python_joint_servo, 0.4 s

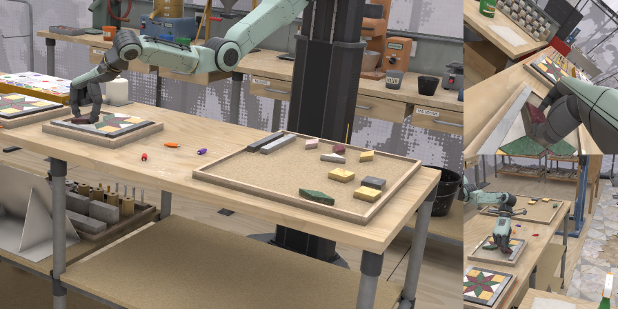R joints 8 50 53 -35 -85 63, 807 -214 49, 1 -3 -100, 29 -96 3, 17, tips 19 32 148, 20 80 150, 8 55 75, -14 52 67. Torso joints 614. Base. Camera 1836 1290 535, -71 -63 -31, -68 73 8
arm.servo_j([0.142, 0.871, 0.926, -0.603, -1.485, 1.093])
arm.gripper.move(0.017)
arm.move_thumb(0.019, 0.032, 0.148)
arm.move_index(0.020, 0.080, 0.150)
arm.move_middle(0.008, 0.055, 0.075)
arm.move_ring(-0.014, 0.052, 0.067)
torso.move(0.614)
base.move(0.000, 0.000, 0.000)

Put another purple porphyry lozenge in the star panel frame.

arm.servo_j([0.142, 0.872, 0.893, -0.604, -1.459, 1.112])
arm.gripper.move(0.002)
arm.move_thumb(0.021, 0.050, 0.143)
arm.move_index(0.023, 0.061, 0.145)
arm.move_ring(-0.013, 0.052, 0.067)
base.move(0.000, 0.000, -0.001)
